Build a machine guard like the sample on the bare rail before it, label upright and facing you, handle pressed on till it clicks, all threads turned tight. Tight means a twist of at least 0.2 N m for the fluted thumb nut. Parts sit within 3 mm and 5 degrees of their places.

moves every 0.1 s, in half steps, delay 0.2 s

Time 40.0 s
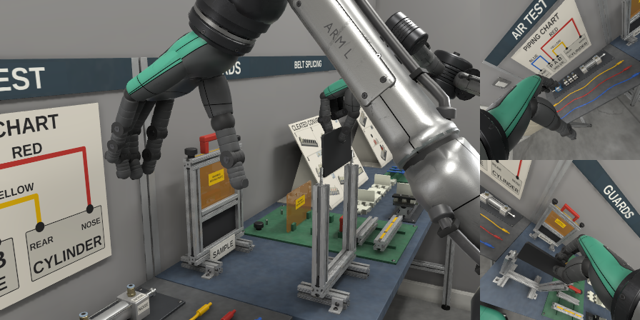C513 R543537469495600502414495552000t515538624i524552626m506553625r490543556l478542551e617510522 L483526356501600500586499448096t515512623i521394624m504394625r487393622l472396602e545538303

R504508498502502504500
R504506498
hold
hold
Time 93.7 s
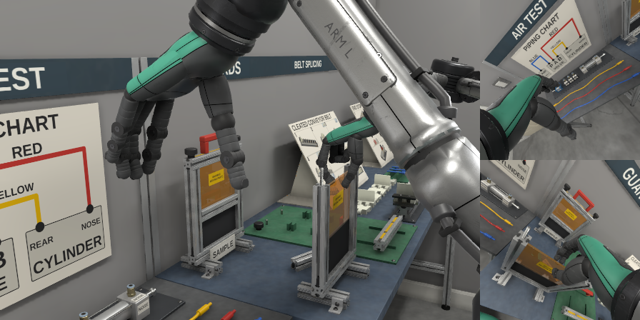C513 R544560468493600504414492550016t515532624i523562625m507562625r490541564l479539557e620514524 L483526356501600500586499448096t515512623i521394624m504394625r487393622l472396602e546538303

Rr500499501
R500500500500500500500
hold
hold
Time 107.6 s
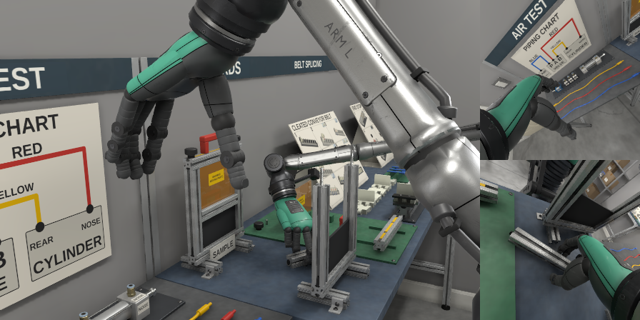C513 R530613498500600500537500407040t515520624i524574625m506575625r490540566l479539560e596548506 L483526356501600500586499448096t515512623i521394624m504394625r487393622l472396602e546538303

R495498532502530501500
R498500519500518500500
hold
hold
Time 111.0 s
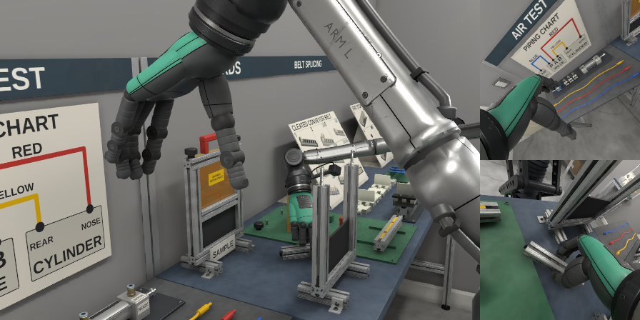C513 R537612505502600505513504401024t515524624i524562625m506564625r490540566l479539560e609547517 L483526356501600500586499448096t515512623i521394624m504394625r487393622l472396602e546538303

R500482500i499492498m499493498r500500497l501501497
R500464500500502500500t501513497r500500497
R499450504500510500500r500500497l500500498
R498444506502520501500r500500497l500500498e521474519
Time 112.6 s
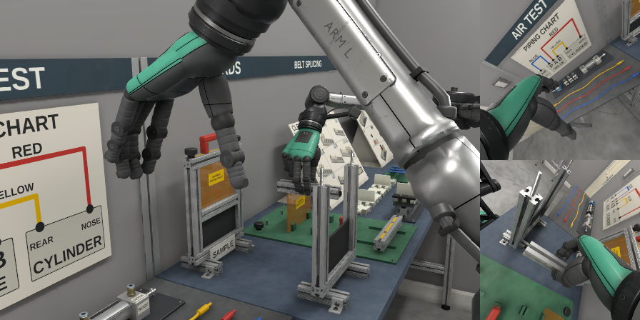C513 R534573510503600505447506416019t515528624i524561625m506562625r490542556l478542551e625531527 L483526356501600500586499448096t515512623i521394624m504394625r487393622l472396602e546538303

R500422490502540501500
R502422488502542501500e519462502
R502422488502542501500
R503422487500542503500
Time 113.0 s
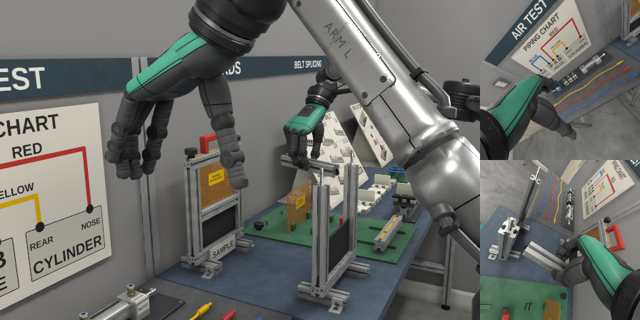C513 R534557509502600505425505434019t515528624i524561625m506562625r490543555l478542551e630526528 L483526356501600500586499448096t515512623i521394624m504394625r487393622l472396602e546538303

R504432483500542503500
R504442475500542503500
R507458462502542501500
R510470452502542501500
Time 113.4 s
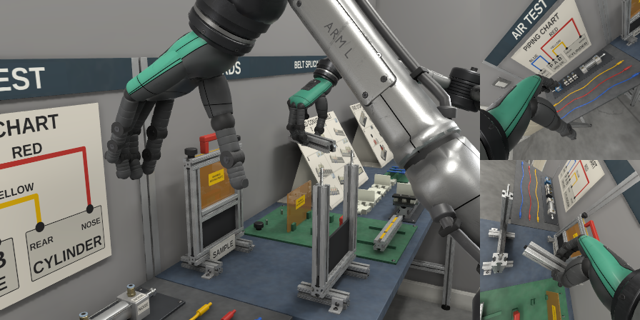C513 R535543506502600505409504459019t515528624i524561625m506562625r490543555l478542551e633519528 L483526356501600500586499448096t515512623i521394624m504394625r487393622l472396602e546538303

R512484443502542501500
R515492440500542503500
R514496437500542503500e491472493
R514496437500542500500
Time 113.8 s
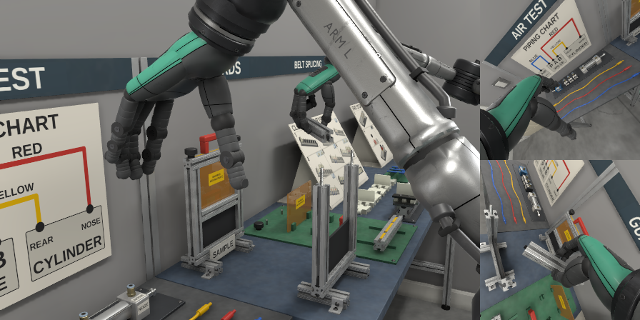C513 R536536497502600505401503486019t515528624i524561625m506562625r490544555l478542551e633515528 L483526356501600500586499448096t515512623i521394624m504394625r487393622l472396602e546538303

R513494436500542500500
R514496434500542500500
R514494434500542503500
R514498437502542501500
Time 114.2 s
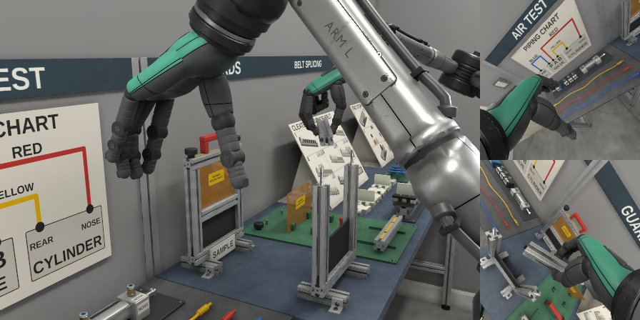C513 R539536485503600505401502515019t515528624i524561625m506562625r490544555l478542551e630509526 L483526356501600500586499448096t515512623i521394624m504394625r487393622l472396602e546537303

R512508443502538501500
R512524453500530500500
R508542471500518500500e476496488
R504552488500508500500e488510498
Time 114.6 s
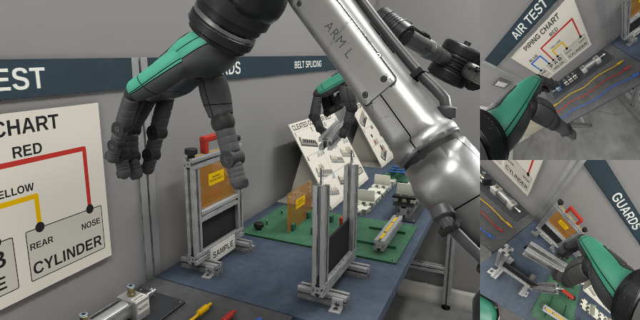C513 R542536472503600505409500542019t515528624i524561625m506561625r490544555l478542551e621503521 L483526356501600500586499448096t515512623i521394624m504394625r487393622l472396602e546537303

R501552498e498512503
R502542501e499514504
R503524500
hold
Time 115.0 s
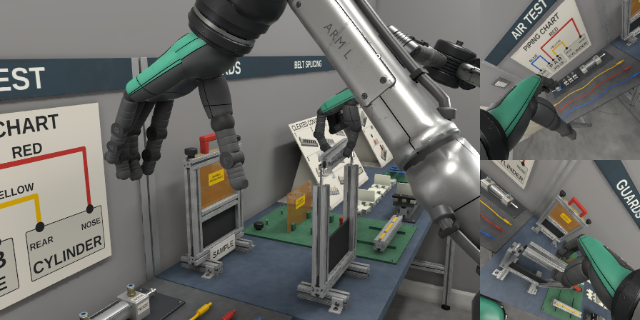C513 R543545468503600505413500549019t515528624i524561625m506561625r490544555l478542551e617504520 L483526356501600500586499448096t515512623i521394624m504394625r487393622l472396602e546538303

hold
hold
hold
R499504502497502503500
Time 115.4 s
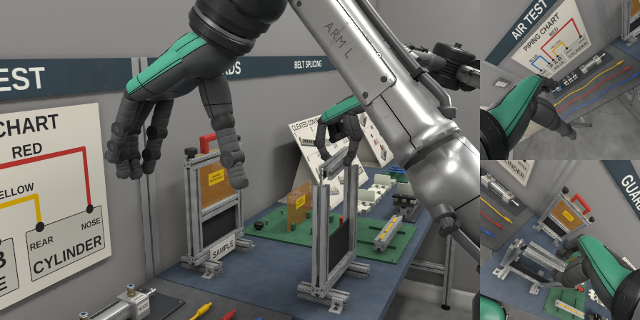C513 R543549468503600505413500549019t515528624i524561625m506561625r490544555l478542551e617505521 L483526356501600500586499448096t515512623i521394624m504394625r487393622l472396602e546538303

R500508500498504506500
R500506500498502506500
hold
R500498500
hold
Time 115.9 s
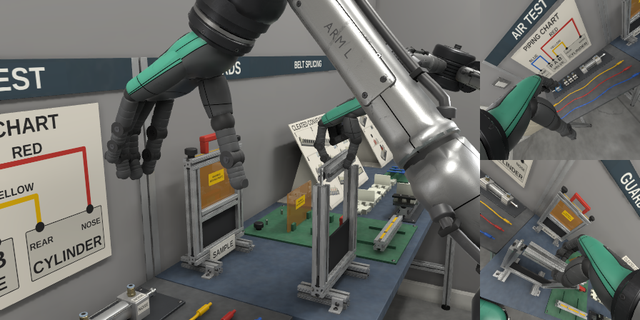C513 R543550468500600504414498551019t515528624i524561625m506561625r490544555l478542551e618506521 L483526356501600500586499448096t515512623i521394624m504394625r487393622l472396602e546538303

hold
R502500501502500501500
R503500500t500513497m500494498
hold
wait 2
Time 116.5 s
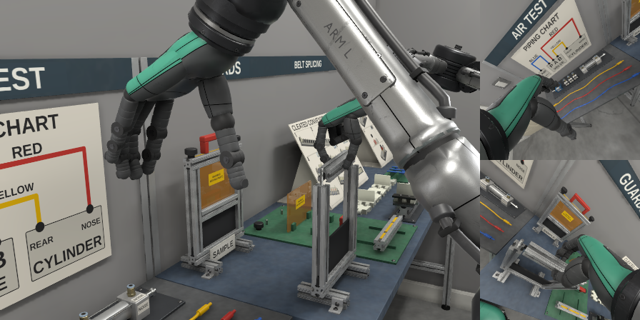C513 R543550469499600504414497550019t515528624i524561625m506561625r490544555l478542551e618507521 L483526356501600500586499448096t515512623i521394624m504394625r487393622l472396602e546538303

R500496500503504500500
hold
R501496498503504500500
R501498498
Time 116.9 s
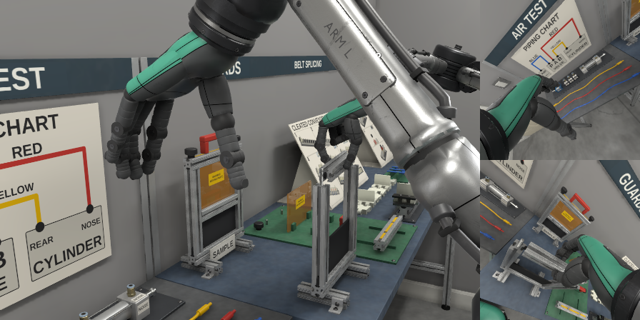C513 R543550469499600505414497551019t514528624i524561625m507562625r490544555l478542551e618506521 L483526356501600500586499448096t515512623i521394624m504394625r487393622l472396602e546538303

hold
hold
R500500500
R500504500
R500508500
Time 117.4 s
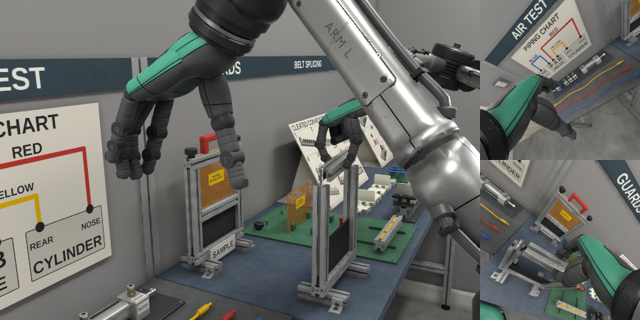C513 R543550468500600506415497553019t514528624i524561625m507562625r490544555l478542551e617506520 L483526356501600500586499448096t515512623i521394624m504394625r487393622l472396602e546538303

R500512500
R498508496
R497504495499500502500
R498504496496500505500
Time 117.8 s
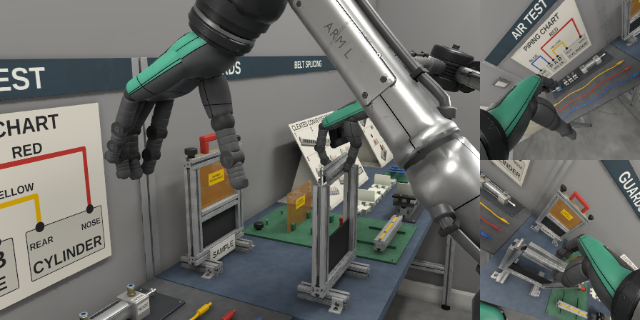C513 R543552468500600506415497553019t514528624i524561625m507562625r490544555l478542551e617506521 L483526356501600500586499448096t515512623i521394624m504394625r487393622l472396602e546538303

R502510501492500507500
R505514504t502513496
R503514505496500502500
R502514501
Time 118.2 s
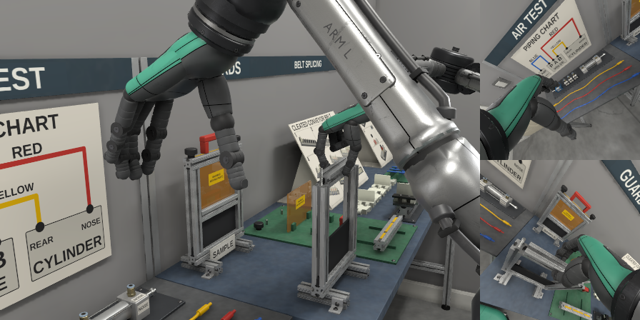C513 R543553468497600502415496553019t514528624i524561625m507562625r490544555l478542551e617508521 L483526356501600500586499448096t515512623i521394624m504394625r487393622l472396602e546538303

R500514500
R500510500
hold
hold
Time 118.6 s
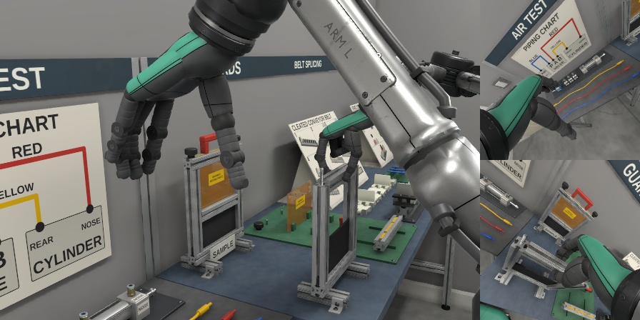C513 R543556468497600501415496553018t515528624i524561625m507562625r490544555l478542551e618510522 L483526356501600500586499448096t515512623i521394624m504394625r487393622l472396602e546538303

hold
R501512498
R501528498
R503548500
R502558501e494518501
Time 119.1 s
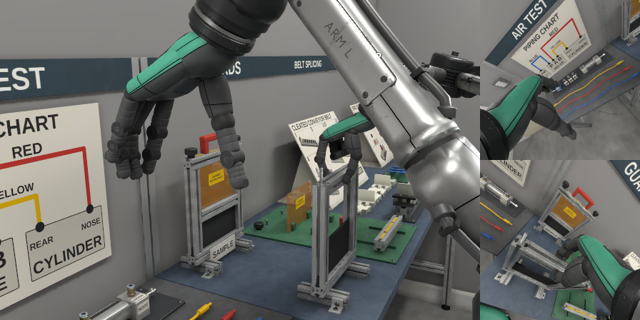C513 R543558468497600502415496553018t515528624i524561625m507562625r490544555l478542551e618510522 L483526356501600500586499448096t515512623i521394624m504394625r487393622l472396602e546538303

R500568500
R501568498
R501562498
R502550501502500501500
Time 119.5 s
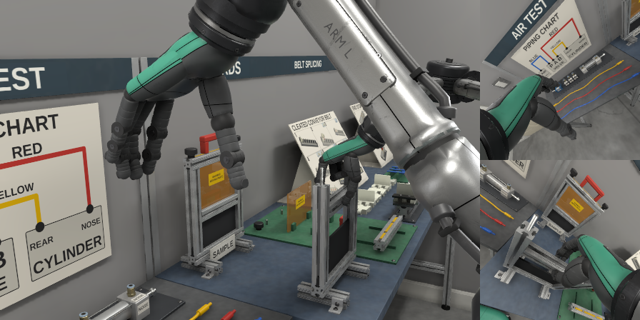C513 R543571468497600502415496553018t515528624i524561625m507562625r490544555l478542551e617514523 L483526356501600500586499448096t515512623i521394624m504394625r487393622l472396602e546538303

R502536501
R501526498
R500520500
R500518500e495502496
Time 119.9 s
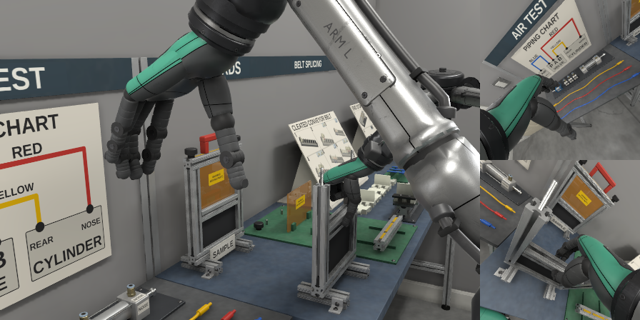C513 R543580468496600502415496553018t515528624i524561625m507562625r490544555l478542551e616520523 L483526356501600500586499448096t515512623i521394624m504394625r487393622l472396602e546538303

R500510500
hold
hold
hold
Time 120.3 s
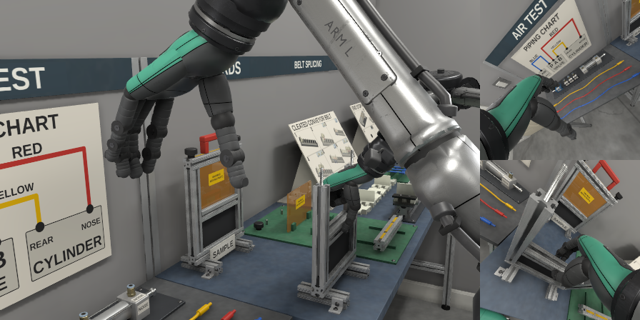C513 R543583468496600502415495553018t515528624i524561625m507562625r490544555l478542551e615521523 L483526356501600500586499448096t515512623i521394624m504394625r487393622l472396602e546537303

hold
Rt501506499i500497499m500496499
R502500501t500500501i500499500m500499500
Rt500499500i500501500m500501500
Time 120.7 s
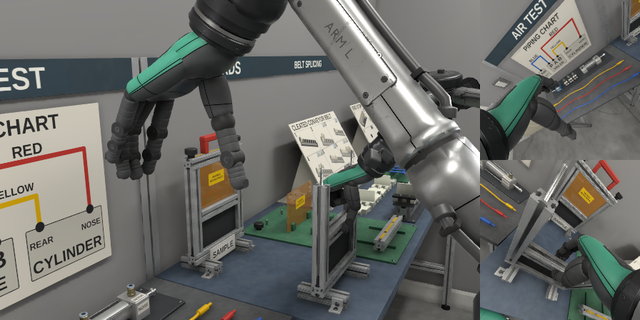C513 R543583468496600502415495553018t515528624i524561625m507562625r490544555l478542551e615521523 L483526356501600500586499448096t515512623i521394624m504394625r487393622l472396602e546537303

Rt500499500i500502500m500502500
Rt500499499i500503500m500503500
Rt500498500i500503500m500503500
Rt500492500i500509500m500510500r500498504l501498502
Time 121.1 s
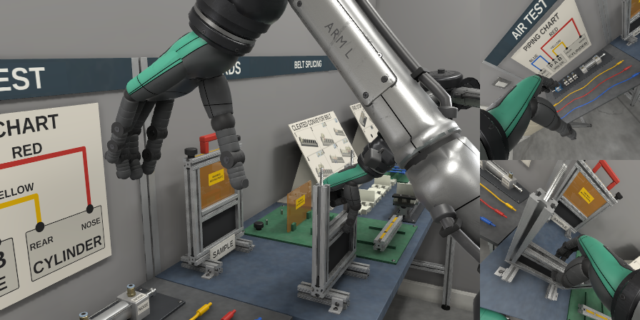C513 R543583468496600502415496553022t515526624i524563625m507563625r490544555l478542551e616521523 L483526356501600500586499448096t515512623i521394624m504394625r487393622l472396602e546537303

Rt500494500m500508500l500499503
Rt500497500r500498507l501498506
Ri500502500r500500504l500499504
Rt501500500i500502500m500502500r500500504
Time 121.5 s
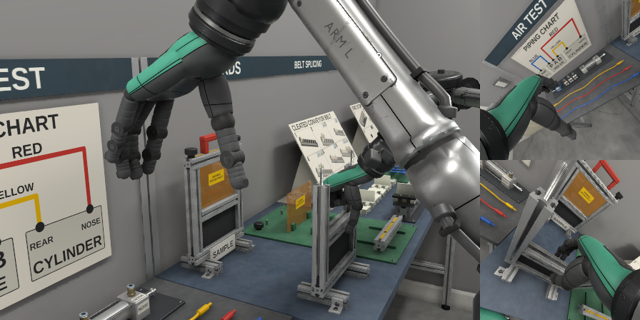C513 R544583468496600502415496553037t515520624i524572625m507572625r490542559l478541553e616521523 L483526356501600500586499448096t515512623i521394624m504394625r487393622l472396602e546537303

R500496500l500500502
R500482500t500499500r500500502
R500462500
R500440500r500499501l500500501
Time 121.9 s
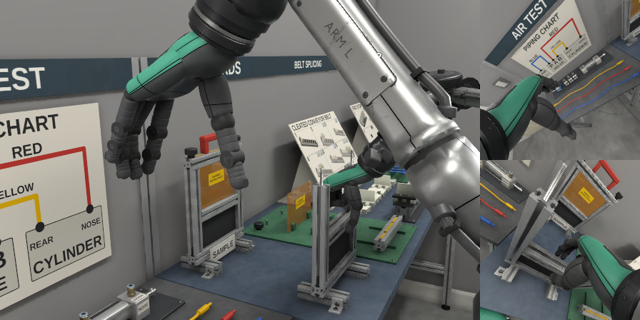C513 R543583468496600502415496553039t515520624i524574625m507574625r490541564l478540558e616521523 L483526356501600500586499448096t515512623i521394624m504394625r487393622l472396602e546537303

R501420498
R500402500r500499501e511454496 Le501500498
R500388500l501500501e512450494
R500382500l501499501e509450489
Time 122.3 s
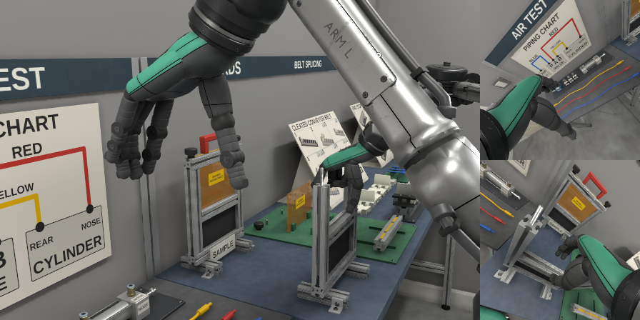C513 R544570468496600502415495553040t515519624i524574625m507575625r490540565l478540559e617517523 L483526356501600500586499448096t515512623i521394624m504394625r487393622l472396602e546537303

R499384504e512456492
R497412533e529472503
R493446569498498499500
R494494597
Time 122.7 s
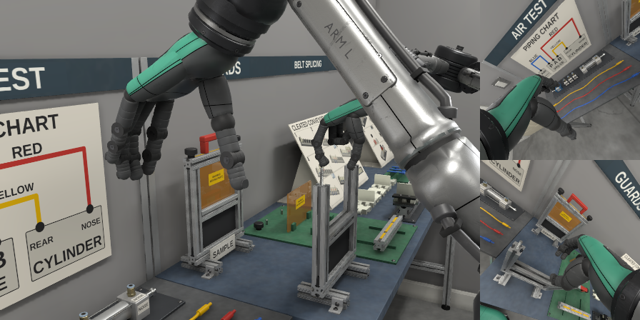C513 R543547469496600502415495552040t515519624i524574625m507575625r490540566l479539560e619507522 L483526356501600500586499448096t515512623i521394624m504394625r487393622l472396602e546537303

R492528609
R491546613502500501500
R490546612
R491544611
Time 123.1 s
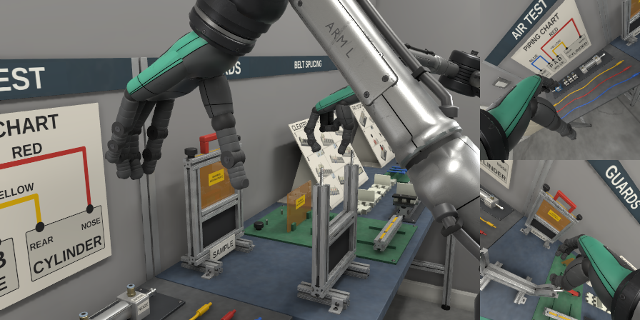C513 R542547488497600501415496552040t515519624i524574625m507575625r490540566l479539560e630510526 L483526356501600500586499448096t515512623i521394624m504394625r487393622l472396602e546537303

R491544611e551526507
R492544612
R492546612502498501500
R491546611
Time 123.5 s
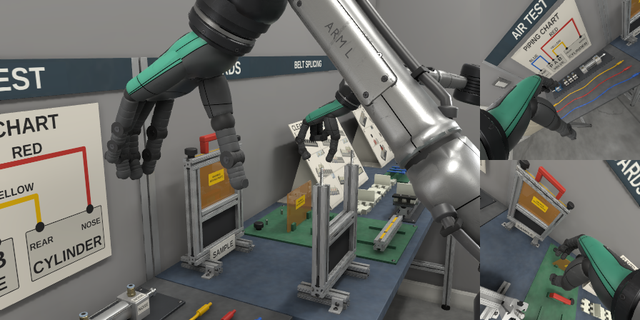C513 R540556510496600502415496552040t515519624i524574625m507575625r490540566l479539560e640517529 L483526356501600500586499448096t515512623i521394624m504394625r487393622l472396602e546537303

R491546611
R491544611
R491544611
R491544608e492512501
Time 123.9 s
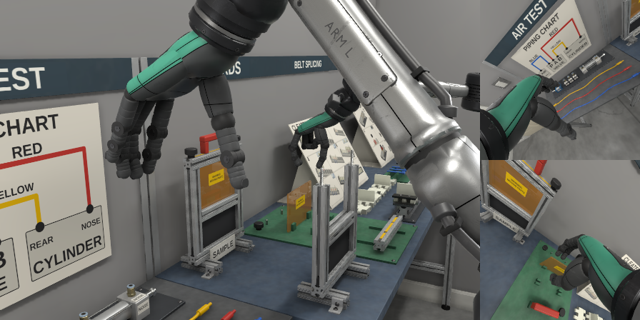C513 R538565533496600502414495551040t515519624i524574625m507575625r490540566l479539560e645522530 L483526356501600500586499448096t515512623i521394624m504394625r487393622l472396602e546537303

R490544602e484508500
R491548582
R492550558
R496548527
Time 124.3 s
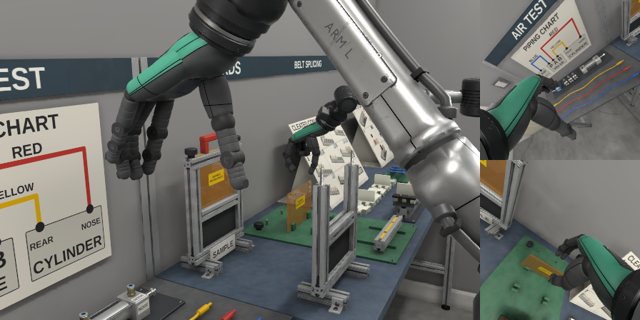C513 R536574554496600503414495551040t515519624i524574625m507575625r490540566l479539560e644525530 L483526356501600500586499448096t515512623i521394624m504394625r487393622l472396602e546538303

R498540509
R498524499
R500508497
hold
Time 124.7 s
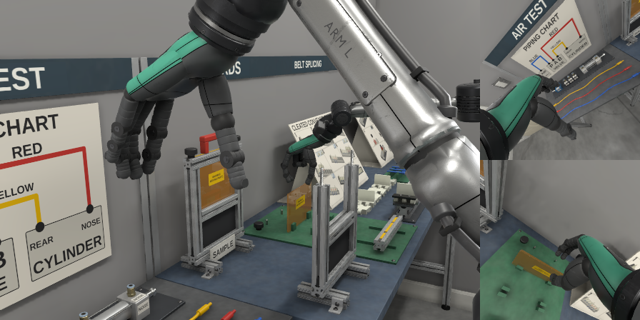C513 R535583560496600503414495551040t515519624i524574625m507575625r490540566l479539560e641528530 L483526356501600500586499448096t515512623i521394624m504394625r487393622l472396602e546537303

R501500498500498500500
R500500500
hold
hold
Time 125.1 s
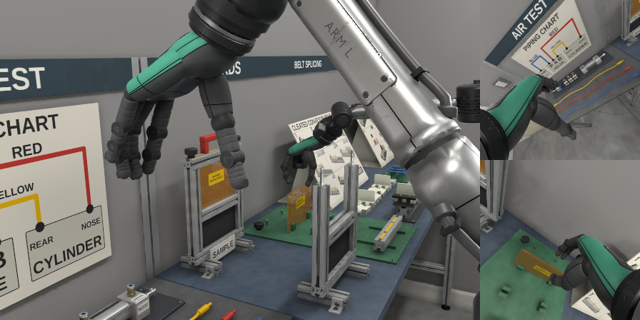C513 R535584559496600503414495550040t515519624i524574625m507575625r490540566l479539560e641528530 L483526356501600500586499448096t515512623i521394624m504394625r487393622l472396602e546537303

R500514500499500502500t500505500i500495500m500495500
R502530501
R502540501i500495500m500495500
R499536502t500504500i500495500m500495500
R500524500i500495500m500495500
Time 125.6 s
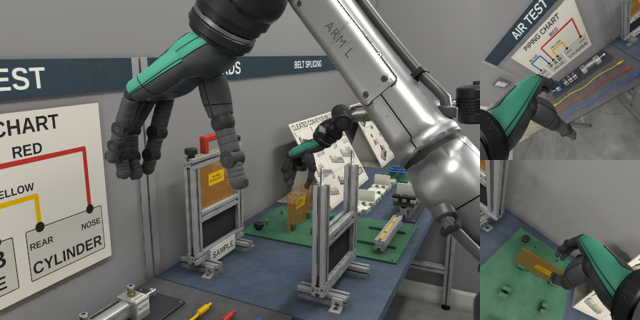C513 R535587559495600502414495550033t515522624i524570625m507571625r490540566l479539560e641529530 L483526356501600500586499448096t515512623i521394624m504394625r487393622l472396602e546537303

Rt500504500i500495500m500495500
Rt500504500i500495500m500494500
Rt500504500i500495500m500494500
Rt500504500i500495500m500494500
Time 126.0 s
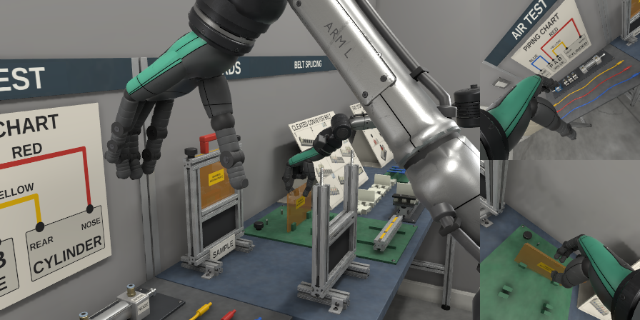C513 R535592560495600502414494550023t515526624i524564625m507565625r490540566l479539560e641531530 L483526356501600500586499448096t515512623i521394624m504394625r487393622l472396602e546537303

Rt500504500i500495500m500494500
Rt500504500i500494500m500494500
Rt500504500i499494500m500494500
Rt500504500i499494500m500495500
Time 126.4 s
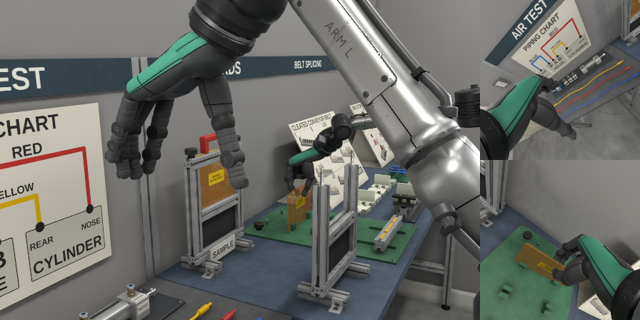C513 R535591560495600502414494550011t515531624i524558626m507557626r490540566l479539560e641531530 L483526356501600500586499448096t515512623i521394624m504394625r487393622l472396602e546537303

Rt500504500
Rt500501500i500498499m499498499
Rt500506498i499497498m499496498r500500499l500500499
Rt501512496i499495498m499494497r500500497l500500497
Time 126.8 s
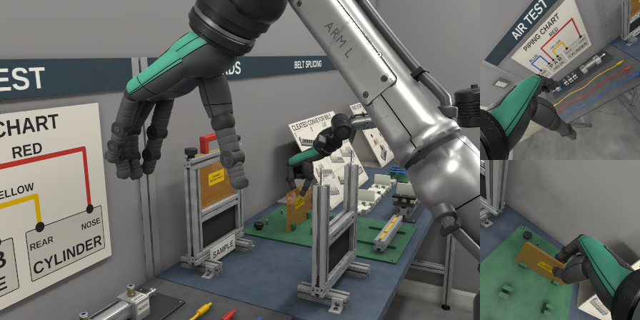C513 R535591560495600502414494550002t515535625i524552626m507552626r490540566l479539560e641531530 L483526356501600500586499448096t515512623i521394624m504394625r487393622l472396602e546537303

Rt501515495i498494498m499493496l501500497
Rr500500497
Ri498493497m500492496r500500497l501501497
hold
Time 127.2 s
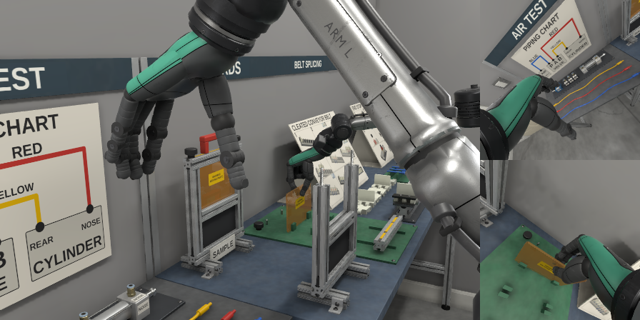C513 R535591560495600502414494550000t515536624i523551625m506551625r491540563l479539557e641531530 L483526356501600500586499448096t515512623i521394624m504394625r487393622l472396602e546537303

R500490500t502514495r500500497l500500498
R500474500r499500497l500500498
R499454494
R501438486e507476501
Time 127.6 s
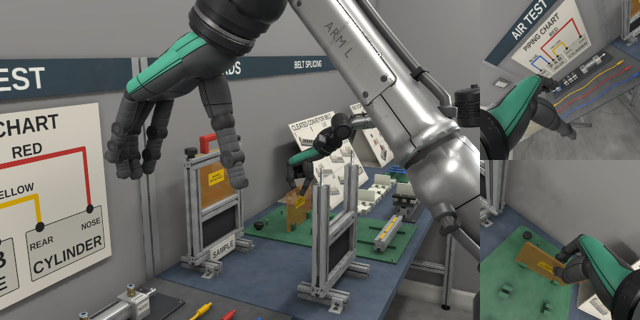C513 R535591560495600502414495550000t515536624i523551625m507551625r491540560l479539554e641531530 L483526356501600500586499448096t515512623i521394624m504394625r487393622l472396602e546537303

R503430464r500501498l500501499
R508428439
R508432417
R508430409t501514495r500502499l500501499
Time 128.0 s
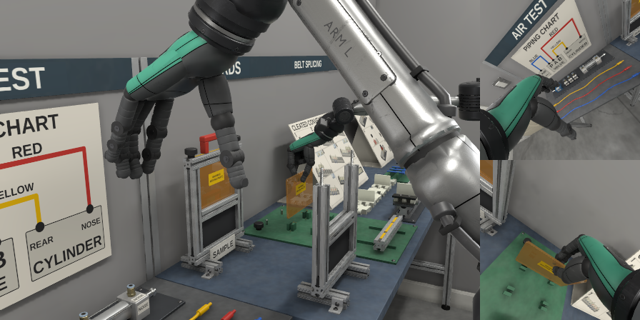C513 R536579555495600502414494550000t515536624i523551625m507550625r490540557l479540552e643527530 L483526356501600500586499448096t515512623i521394624m504394625r487393622l472396602e546537303

R508430407
R508428407
R507430408
R507430408e488470498
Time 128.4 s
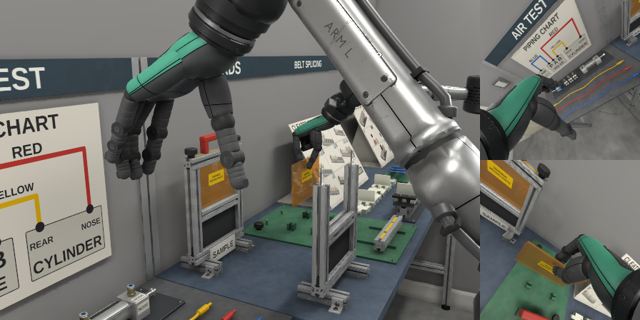C513 R537565537494600503414494550000t515536624i523551625m507550625r490542556l478541551e646523530 L483526356501600500586499448096t515512623i521394624m504394625r487393622l472396602e546537303

R507430405e484464495
R507430405
R507432408
R507430408
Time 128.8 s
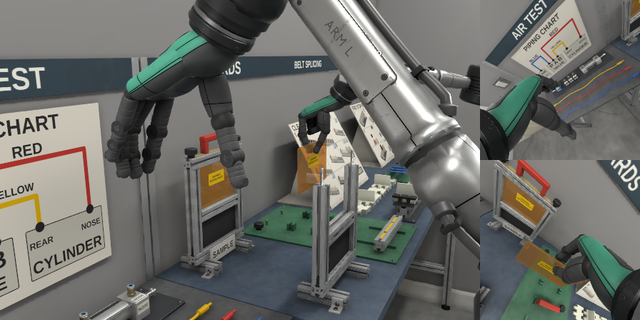C513 R539551519494600502414494550000t515536624i523551625m507550625r490542556l478541551e645518529 L483526356501600500586499448096t515512623i521394624m504394625r487393622l472396602e546537303

R507430408498500499500
R507432408
R507430408i499494498r499501499
R507432408e455450477
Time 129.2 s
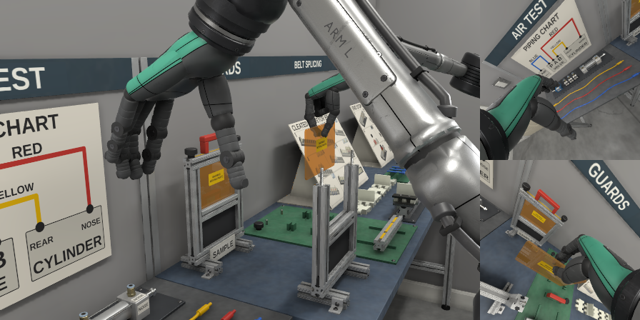C513 R540538500495600502414494550000t515536624i523551625m507550625r490542556l478541551e638511528 L483526356501600500586499448096t515512623i521394624m504394625r487393622l472396602e546537303

R506432410e454446471
R506432410e452446467
R505448417e457456468
R505476427e464468474
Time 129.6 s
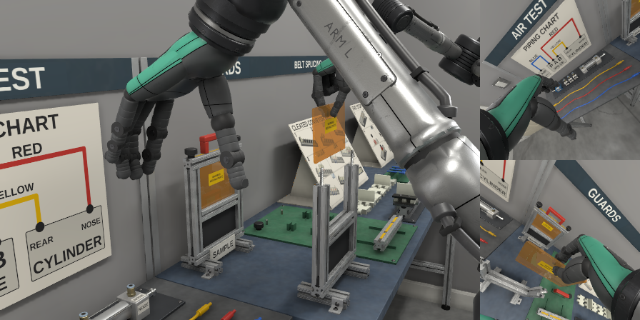C513 R542524482495600502414495550000t516536624i524551626m507550625r490543556l478542551e629502523 L483526356501600500586499448096t515512623i521394624m504394625r487393622l472396602e546537303

R504512450
R503534474
R502548494
R500544503
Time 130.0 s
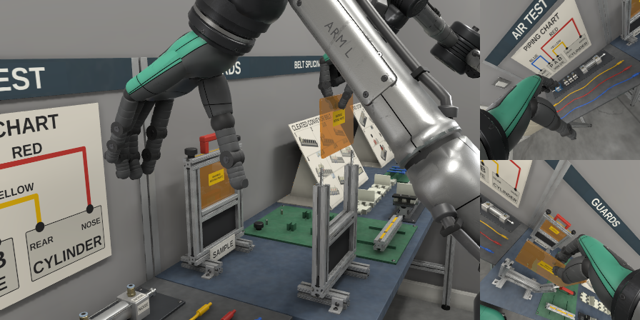C513 R543521469495600502414495550000t516536624i524551626m507550625r490543556l478542551e622495518 L483526356501600500586499448096t515512623i521394624m504394625r487393622l472396602e546537303

R500530503
R500514500
hold
hold
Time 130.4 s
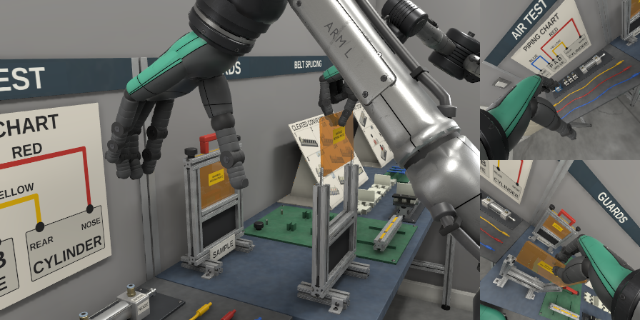C513 R543529469495600502414495550000t516536624i524551626m507550625r490543556l478542551e622498519 L483526357501600500586499448096t515512623i521394624m504394625r487393622l472396602e546537303

hold
R503502500500498503500
R504508498501496506500
R506510499501494506500
